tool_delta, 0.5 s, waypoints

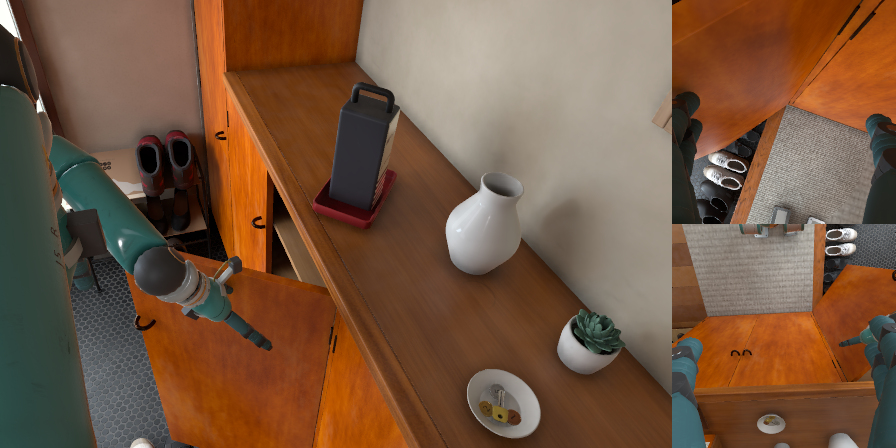R -178 364 227, 0 100 0, -39 0 92, 126, tips 0 -75 146, 12 74 147, -12 74 147. L -94 756 551, 45 84 30, 63 -6 -77, 126, tips 0 75 145, 12 -72 147, -12 -74 147. Camera 1601, 7 67 74, 99 -11 0

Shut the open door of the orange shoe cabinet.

R500500500 L538445533497511520500t500500500i500499499m500500500
